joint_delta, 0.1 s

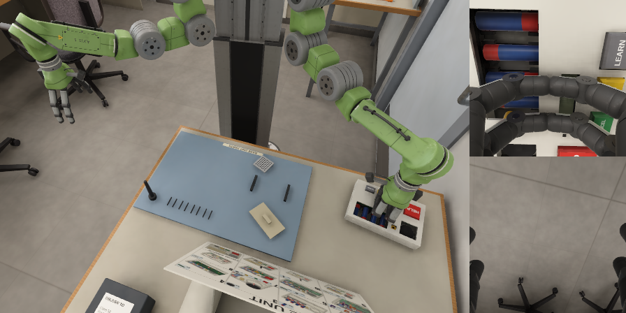R joints 52 -18 94 39 113 156 55, 334 -523 946, 0 0 -100, 99 11 0, 126, tips 18 -74 147, 18 74 147, -18 74 147, -18 -74 147. L joints 37 8 65 24 40 -118 -15, 483 498 828, 1 1 -100, -95 30 -1, 0, tips 18 6 128, 18 -4 128, -18 -5 128, -18 5 128. Torso joints 675. Base. Camera 922 140 1579, -59 -12 -80, -19 98 0

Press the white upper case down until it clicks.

R497499504497497502500500m500500500 L500504487496496508496500t500486491i500521485m500522484r500478484 T499 B500500500
